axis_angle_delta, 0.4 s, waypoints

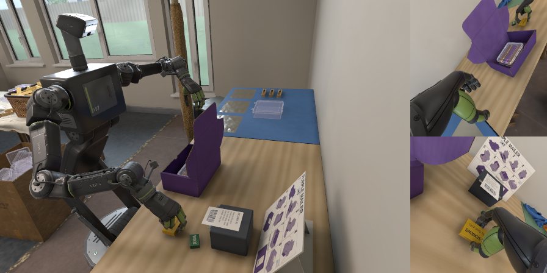R 586 -298 27, -1 0 -100, 100 6 -1, 38, tips 15 21 124, 24 74 125, 6 74 125, -10 41 58, -21 40 53. L 402 271 217, 0 0 -100, -91 42 0, 60, tips 15 -9 124, 21 -84 125, 4 -84 125, -12 -85 122, -27 -87 109. Base. Camera 971 -784 658, -39 80 -46, 91 40 -8

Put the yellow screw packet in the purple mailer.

right position: -2.4 3.8 7.2; rotation: 0.02 -0.11 -0.99 0.9; gripper: 2.4; thumb: 0.3 3.3 -1.1; index: -0.2 -1.7 -0.4; middle: -0.1 -1.8 -0.6; ring: -0.1 0.1 -0.1; little: 0.0 0.0 0.0
left position: 0.0 0.0 0.0; rotation: -0.12 -0.98 0.13 0.1; gripper: 6.0; thumb: 0.0 0.0 0.0; index: 0.0 0.0 0.0; middle: 0.0 0.0 0.0; ring: 0.0 -0.1 0.0; little: 0.0 0.0 0.0
base: 0.0 0.0 0.0
